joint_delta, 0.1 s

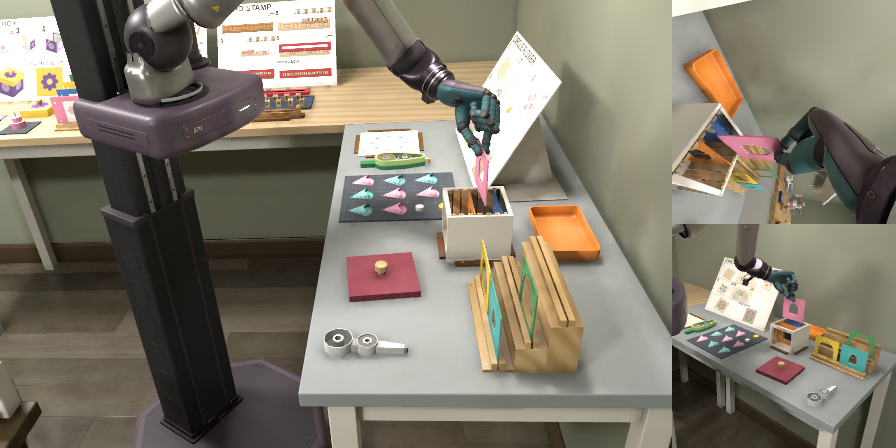R joints -18 59 37 99 58 -73 -95, 565 267 210, 47 -57 -68, 85 49 17, 0, tips 15 37 124, 18 49 125, 6 45 63, -10 43 56, -22 42 51. Torso joints 863. Base. Camera 981 -693 669, -54 67 -50, 81 59 -8

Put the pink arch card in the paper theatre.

R494506499497501495503500t502512495i501494497m500500500r500500500l500500500 B500500500
